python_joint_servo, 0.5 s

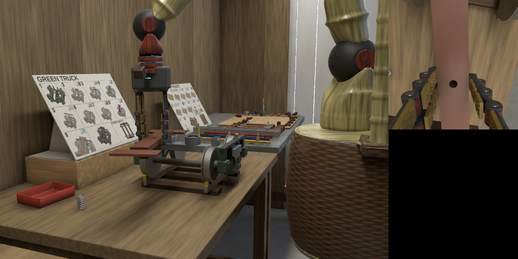R joints -29 13 28 95 0 44 108, 512 263 196, -1 0 -100, -98 -19 1, 43. Torso joints 255. Base. Camera 62 1103 364, 37 -92 -16, -93 -37 -1
arm.servo_j([-0.498, 0.230, 0.484, 1.661, 0.004, 0.773, 1.879])
arm.gripper.move(0.043)
torso.move(0.255)
base.move(0.000, 0.000, 0.000)

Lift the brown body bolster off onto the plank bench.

arm.servo_j([-0.550, 0.397, 0.560, 1.587, 0.014, 0.593, 2.105])
arm.gripper.move(0.034)
